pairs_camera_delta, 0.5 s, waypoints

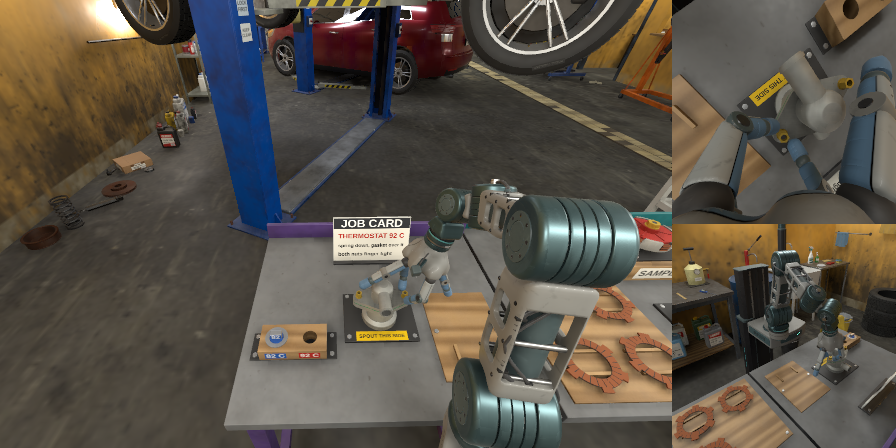R 175 169 749, -29 79 54, -16 -60 79, 22, tips 0 -21 157, 120 0 142, 0 20 157, -120 0 142. Base. Camera 1557, 0 -79 -61

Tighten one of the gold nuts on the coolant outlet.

position x=-1 y=+0 z=+3 rotation rx=-3.7 ry=-44.3 rz=-26.6 grip=-12 thumb thumb_x=+0 thumb_y=+8 thumb_z=+0 index index_x=+3 index_y=+0 index_z=-3 middle middle_x=+0 middle_y=-5 middle_z=+0 ring ring_x=-3 ring_y=+0 ring_z=-3 | base forward=+0 left=+0 turn_left=+0.0
